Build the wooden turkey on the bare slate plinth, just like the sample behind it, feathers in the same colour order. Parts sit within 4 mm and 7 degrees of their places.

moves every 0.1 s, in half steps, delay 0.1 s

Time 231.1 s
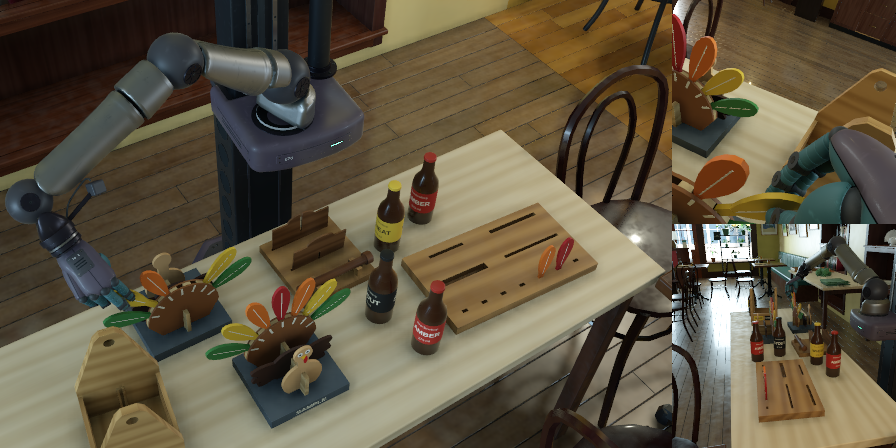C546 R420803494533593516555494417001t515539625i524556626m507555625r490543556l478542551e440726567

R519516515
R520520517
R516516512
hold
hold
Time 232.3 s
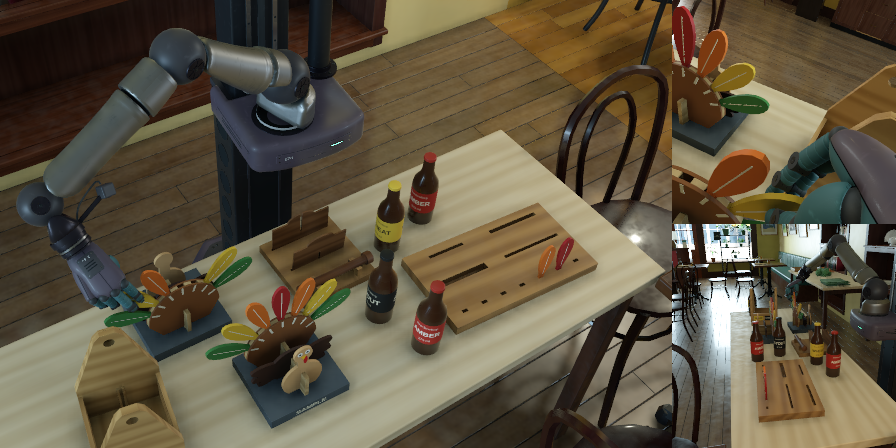C546 R423806496533593516555494417004t515537625i524557626m507556626r490543556l478542551e441724568

R488482492t500491499i501511500m500510499r500499502l500499501
R474464483i500508500m500508500r500497503l500498505
R469440474t500495500i500504500m500504500r500498506l500499504
R479420471r500499504l501498504
R518408475500502500500i500499500l501499504
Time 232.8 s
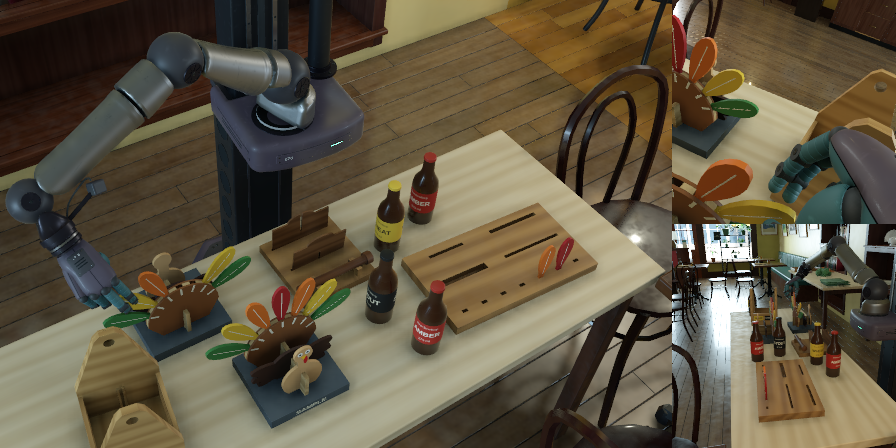C546 R419799493533593516555494417021t515529625i524565626m506565625r490540561l478540555e440726567

R563404486503502500500r500500502l501499504
R603412501506504500500r500500502
R627424512508504500500r500500502
R638440521511504501500r500500502
R644452526513506499500r500500502
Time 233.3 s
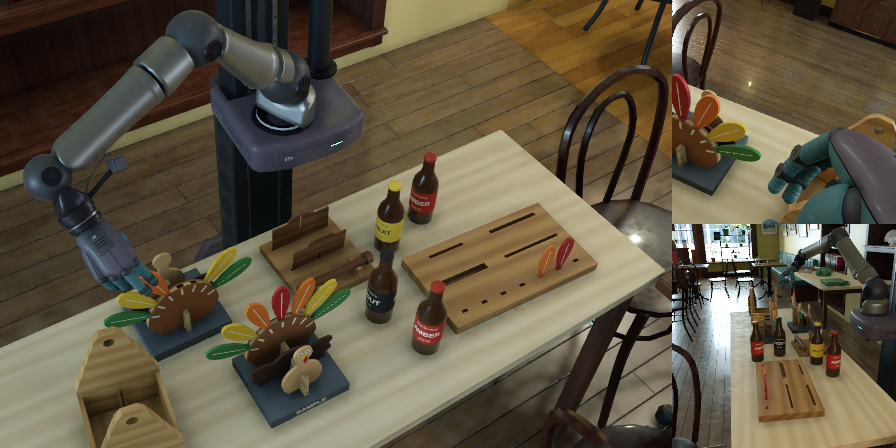C546 R436783492533592519553498416021t515529625i524565626m506564625r490540564l479539559e452713572

R649462530513506499500r500500502
R650470535513506499500e588434547
R650476538513506502500
R649482540513506502500
R651486542511504503500
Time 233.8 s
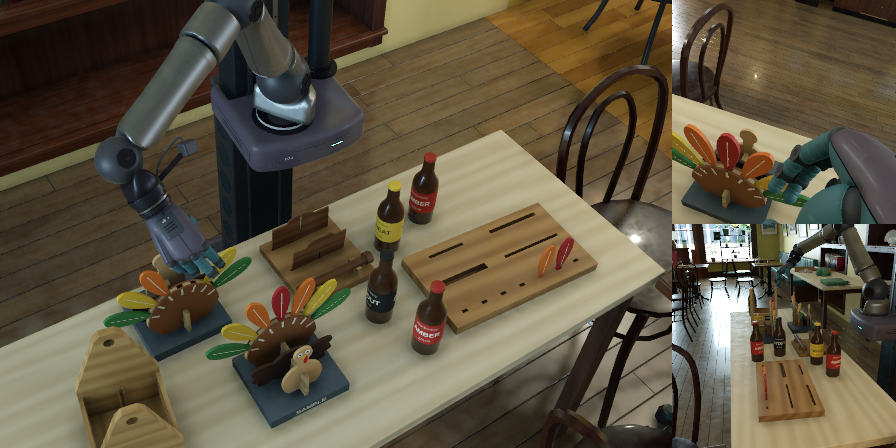C546 R466777498534591525550505413021t515529625i524565626m506564625r490540566l479539559e469700581

R649490543511504503500
R651494545
R651496545506502503500
R649500546503502506500
R649502546
